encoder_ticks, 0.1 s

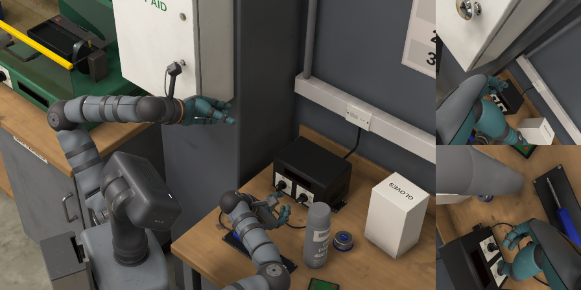R joints 88 -5 -89 87 -137 82 42, 516 168 102, 78 58 -22, 12 -49 -87, 26, tips 15 26 124, 24 67 125, 7 67 125, -10 40 66, -21 39 60. L joints 19 132 35 119 -74 74 -23, 386 227 414, 84 -41 -34, -27 -88 39, 96, tips 15 12 123, 21 -106 124, 4 -106 125, -13 -107 122, -28 -104 102. Torso joints 627. Camera -157 -1018 1549, 28 68 -67, 92 -39 -2
3051,1993,1032,3036,489,2978,2527,26,15,26,124,24,67,125,7,67,125,-10,40,66,-21,39,60,2268,3551,2448,3400,1203,2895,1782,96,15,12,123,21,-106,124,4,-106,125,-13,-107,122,-28,-104,102,627

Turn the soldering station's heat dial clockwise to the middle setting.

3054,1993,1036,3040,492,2983,2528,26,15,26,124,24,67,125,7,67,125,-10,40,65,-21,39,60,2267,3552,2448,3400,1203,2895,1783,96,15,12,123,21,-106,124,4,-106,125,-13,-107,122,-28,-104,102,627
